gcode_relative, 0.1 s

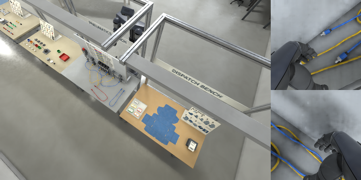R 600 -166 932, -16 0 -99, 99 0 -16, 73, tips 15 3 125, 21 90 126, 4 92 125, -12 92 122, -28 94 107. L 551 146 924, -19 0 -98, -98 1 19, 72, tips 15 -5 125, 21 -93 126, 4 -92 126, -12 -92 122, -28 -93 108. Base. Camera 1400 986 2604, -36 -20 -91, -56 83 4

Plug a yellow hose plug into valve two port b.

T1 G91 G1 X3.1 Y0.2 Z-1.3 A-0.3 B0.3 C0.0 S73.9
T2 G91 G1 X0.0 Y0.0 Z0.0 A0.0 B0.0 C0.0 S74.5
